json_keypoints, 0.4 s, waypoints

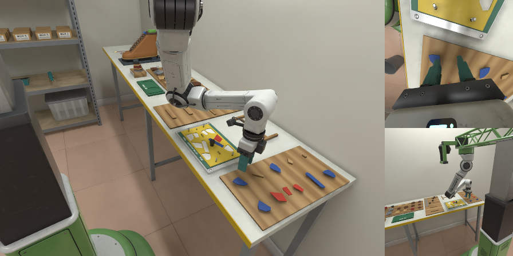R 517 -176 919, 0 0 -100, 94 33 1, 40. Base. Camera 20 -512 1450, 50 66 -57, 82 -57 5
{"arm": {"points": [516.6, -176.2, 1038.9, 488.9, -185.7, 918.7, 545.5, -165.9, 919.1]}, "base": [0.0, 0.0, 0.000]}

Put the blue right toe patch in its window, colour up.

{"arm": {"points": [468.2, -305.0, 1028.3, 439.7, -313.3, 908.2, 497.5, -297.2, 908.4]}, "base": [-0.1, 0.0, 0.000]}
